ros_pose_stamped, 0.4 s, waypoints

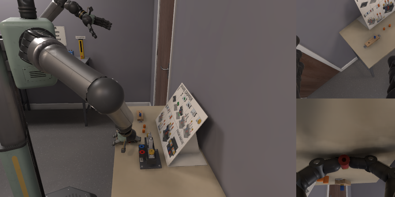R 418 -212 2, 32 48 -82, -85 53 -2, 9, tips 0 -16 128, 23 88 140, 0 11 130, -23 89 140. L 449 308 527, 61 -56 -57, -79 -48 -38, 126, tips 0 76 145, 23 -74 147, 0 -74 147, -23 -74 147. Camera 76 -1025 657, 44 80 -41, 88 -47 3
right_pose: {position: {x: 0.4177, y: -0.2122, z: 0.0024}, orientation: {x: -0.465, y: 0.833, z: 0.137, w: 0.267}}
right_gripper: {position: 0.0090}
right_thumb: {thumb_x: 0.0000, thumb_y: -0.0158, thumb_z: 0.1278}
right_index: {index_x: 0.0230, index_y: 0.0875, index_z: 0.1399}
right_middle: {middle_x: 0.0000, middle_y: 0.0109, middle_z: 0.1299}
right_ring: {ring_x: -0.0230, ring_y: 0.0891, ring_z: 0.1399}
left_pose: {position: {x: 0.4489, y: 0.3082, z: 0.5270}, orientation: {x: 0.727, y: -0.505, z: 0.462, w: 0.061}}
left_gripper: {position: 0.1261}
left_thumb: {thumb_x: 0.0000, thumb_y: 0.0758, thumb_z: 0.1449}
left_index: {index_x: 0.0230, index_y: -0.0741, index_z: 0.1465}
left_middle: {middle_x: 0.0000, middle_y: -0.0741, middle_z: 0.1465}
left_ring: {ring_x: -0.0230, ring_y: -0.0741, ring_z: 0.1465}

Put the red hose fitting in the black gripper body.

right_pose: {position: {x: 0.4139, y: -0.2108, z: 0.0134}, orientation: {x: -0.465, y: 0.833, z: 0.137, w: 0.268}}
right_gripper: {position: 0.0000}
right_thumb: {thumb_x: 0.0000, thumb_y: -0.0122, thumb_z: 0.1265}
right_index: {index_x: 0.0230, index_y: 0.0779, index_z: 0.1453}
right_middle: {middle_x: 0.0000, middle_y: 0.0049, middle_z: 0.1271}
right_ring: {ring_x: -0.0230, ring_y: 0.0848, ring_z: 0.1421}
left_pose: {position: {x: 0.4491, y: 0.3082, z: 0.5269}, orientation: {x: 0.727, y: -0.504, z: 0.463, w: 0.061}}
